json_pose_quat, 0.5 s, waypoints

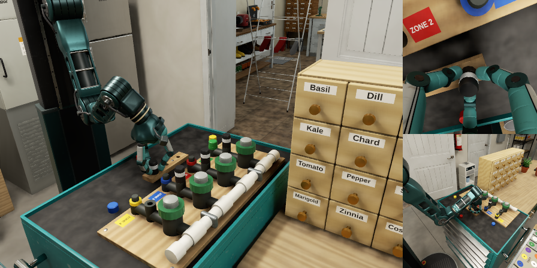R 486 43 22, 0 0 -100, -56 -83 0, 22, tips 0 -21 152, 16 9 152, -16 9 152. Base. Camera 1226 -330 504, -73 54 -42, 61 79 -4
{"arm": {"position": [0.486, 0.043, 0.022], "rotation": [0.000, -0.956, 0.293, 0.000], "gripper": 0.022, "thumb": [0.000, -0.021, 0.152], "index": [0.016, 0.009, 0.152], "middle": [-0.016, 0.009, 0.152]}, "base": [0.000, 0.000, 0.000]}

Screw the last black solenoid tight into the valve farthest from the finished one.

{"arm": {"position": [0.493, 0.038, 0.055], "rotation": [0.000, -0.958, 0.285, 0.001], "gripper": 0.004, "thumb": [0.000, 0.001, 0.141], "index": [-0.008, -0.004, 0.135], "middle": [0.010, -0.005, 0.135]}}
